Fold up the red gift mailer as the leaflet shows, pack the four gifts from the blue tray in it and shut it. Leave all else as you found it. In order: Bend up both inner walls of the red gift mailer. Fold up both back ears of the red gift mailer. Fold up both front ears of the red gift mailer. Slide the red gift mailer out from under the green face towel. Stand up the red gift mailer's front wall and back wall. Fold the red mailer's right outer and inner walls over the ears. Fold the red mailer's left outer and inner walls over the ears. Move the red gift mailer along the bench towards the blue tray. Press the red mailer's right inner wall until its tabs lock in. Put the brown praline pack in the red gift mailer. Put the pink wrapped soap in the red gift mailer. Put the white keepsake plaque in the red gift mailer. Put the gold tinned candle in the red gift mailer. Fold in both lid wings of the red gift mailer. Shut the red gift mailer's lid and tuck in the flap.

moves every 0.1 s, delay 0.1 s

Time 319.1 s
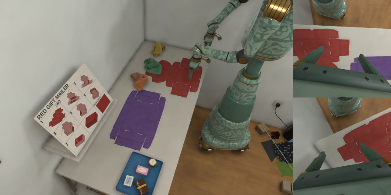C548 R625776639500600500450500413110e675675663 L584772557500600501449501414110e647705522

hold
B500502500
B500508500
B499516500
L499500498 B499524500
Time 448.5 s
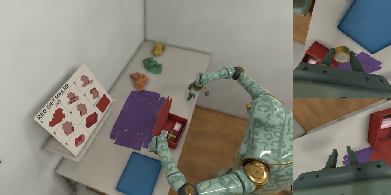C548 R575793513478597511455500411030e654750535 L518805417498595532400500492048e548748332

L515496530501484500500
L515497532500483500500
L516497534500482501500
L516497535500482501500
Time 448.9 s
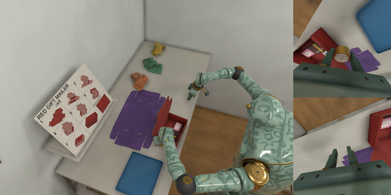C548 R575793513478597511455500411030e654750535 L524804430491595530405500469048e546745341

L516497535501482500500
L516496535501481500500
L516497535500481500500
L516497535500482500500
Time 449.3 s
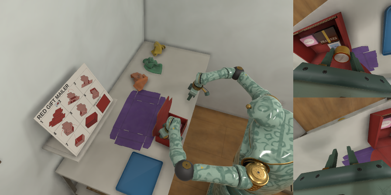C548 R575793513478597511455500411030e654750535 L530803445483595527417500445048e545742356

L516497535500482500500e510487543
L517497535501481501500
L517496535501481501500
L517496534500482500500
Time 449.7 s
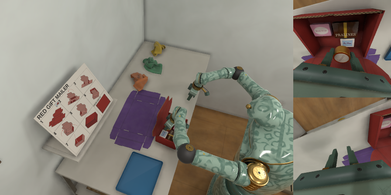C548 R575793514478597511455500411030e654750535 L536803460476595521434500424048e549737375

L516497533500482500500
L515498531500483501500
L510498520501489501500
L504498508
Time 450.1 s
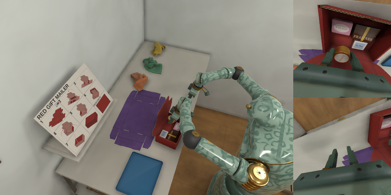C548 R575793514478597511455500411030e654750535 L542802473471595514455499411048e557735393

hold
hold
L501499500
hold
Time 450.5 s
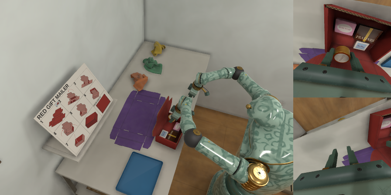C548 R575793514478597511455500411030e654750535 L543801474471595514456500410048e559735395

L500502500
L498514501
L496528502
L494536502
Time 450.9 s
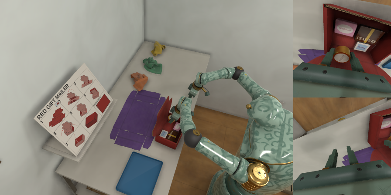C548 R575793514478597511455500411030e654750535 L542807475471595514456500410048e559739396

L494536502500499500500
L496532501
L499527500
L500517500
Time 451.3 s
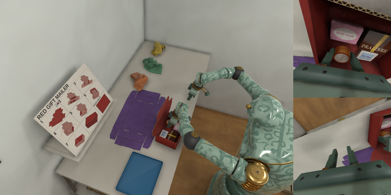C548 R575793514478597511455500411030e654750535 L540821476471595513457500410048e560749399

L500508499500501500510
hold
L501501499500500500500
hold
hold
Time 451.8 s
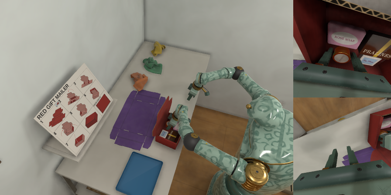C548 R575793514478597511455500411030e654750535 L540823476471595514457500410058e560750399

hold
L504477498e498482498
L506454497e496467493
R500498499500499500500 L506442494500501500500e494463488
R499498499499496500500 L504449488500503499497e492468483
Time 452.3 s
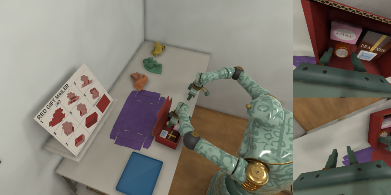C548 R575793514478597511455500410030e654750535 L541812475471595514457500410058e559740396

R495495499498490500500 L496463475499508498500
R493492499498484501500 L489477462498514497497
R491491499498481501500 L485484455499517496500
R491491499498481501503 L484486453499517496500
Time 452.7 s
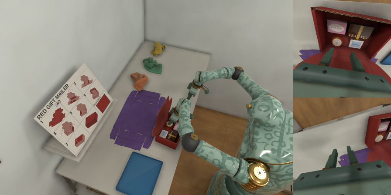C548 R573791513477597506468498405030e653751535 L540799466474595516447500415052e554734385

R491492499497481501500 L484486453498517496500
R491491499497480501500 L485486454498517496495
R491491499497480501500 L485485453498517495500
R492491499498481501500 L485486455499517496500
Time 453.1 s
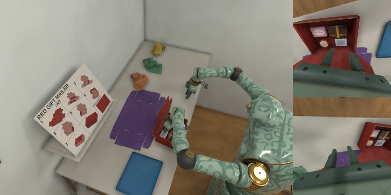C548 R569788513476597495496494400033e651752534 L534793447484597520428503431047e547733363

R492492499498484502500 L487488466500515497500
R493493499498486502500 L489491477501513498497
R494494499498488503500 L490491484502512499500
R494495498498488503500 L491491485502513499500
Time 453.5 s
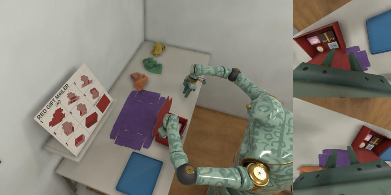C548 R566785513476596486520491403033e648752532 L528788432493597523415506448044e546735348

R493494497498488503500 L491491488503513499500
R492494497498487503500 L490492491504513499497
R492494497498487504500 L490492493505514500500
R492494496498486504500 L490491494505516500500
